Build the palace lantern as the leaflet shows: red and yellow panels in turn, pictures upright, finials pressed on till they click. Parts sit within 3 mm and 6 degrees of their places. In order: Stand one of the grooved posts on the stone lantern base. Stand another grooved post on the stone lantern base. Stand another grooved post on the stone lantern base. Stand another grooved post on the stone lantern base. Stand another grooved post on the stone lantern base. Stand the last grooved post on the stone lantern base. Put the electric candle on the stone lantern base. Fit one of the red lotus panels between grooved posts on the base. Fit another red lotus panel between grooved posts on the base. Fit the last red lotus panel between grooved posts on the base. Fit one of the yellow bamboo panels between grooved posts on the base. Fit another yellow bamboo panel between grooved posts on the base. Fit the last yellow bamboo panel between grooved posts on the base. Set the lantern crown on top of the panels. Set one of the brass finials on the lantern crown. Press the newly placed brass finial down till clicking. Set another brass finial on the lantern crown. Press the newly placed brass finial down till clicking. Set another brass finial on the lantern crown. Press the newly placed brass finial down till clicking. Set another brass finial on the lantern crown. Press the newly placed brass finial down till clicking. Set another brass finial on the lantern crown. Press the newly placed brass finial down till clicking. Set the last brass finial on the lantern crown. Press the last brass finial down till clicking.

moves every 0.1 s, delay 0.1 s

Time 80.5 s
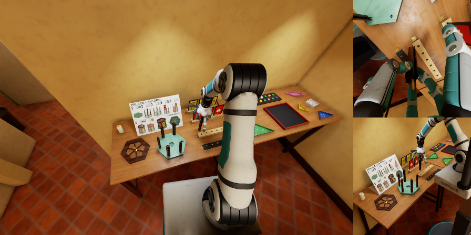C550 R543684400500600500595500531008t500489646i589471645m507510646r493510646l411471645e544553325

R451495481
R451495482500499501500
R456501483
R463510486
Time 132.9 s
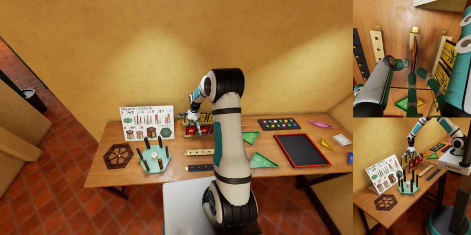C550 R529698402500600500567500574022t500481647i613464629m511516647r489516647l389463630e536560333

R501500501500466500500
R501501502500466500500
R501504502500468500500
R501514501500475500500
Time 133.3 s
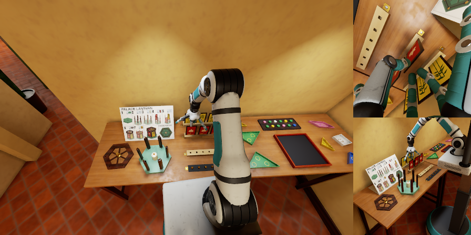C550 R529698403500600500521500598022t500481647i613464629m511516647r489516647l389463630e536561333

R502523500500484500500
R501527500500493500500
R501525499
R501520499
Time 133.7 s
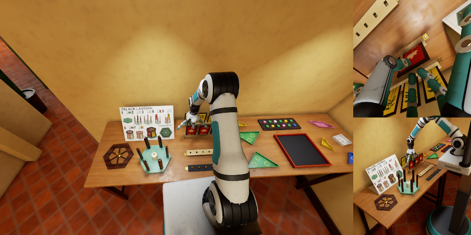C550 R529707404500600499495501600022t500481647i613464629m511516647r489516647l389463630e535567338

R501514499
hold
R501501499
hold
